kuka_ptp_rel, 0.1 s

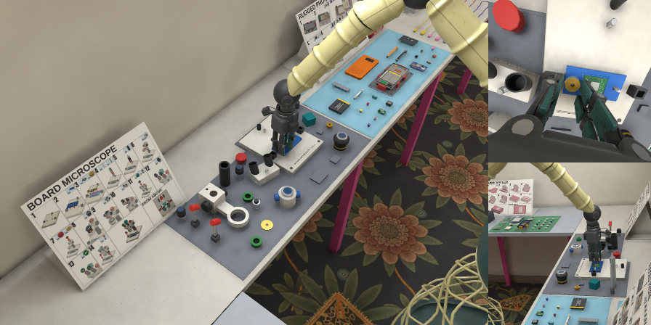R joints 131 20 3 96 -26 -36 43, 772 -373 57, 0 0 -100, -58 -82 0, 31. Torso joints 579. Camera 677 793 1204, 13 -67 -73, -98 -20 0

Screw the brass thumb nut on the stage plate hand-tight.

PTP_REL {A1 -0.11, A2 1.98, A3 1.81, A4 0.10, A5 -4.09, A6 -1.09, A7 -9.49}
GRIP(38.8)
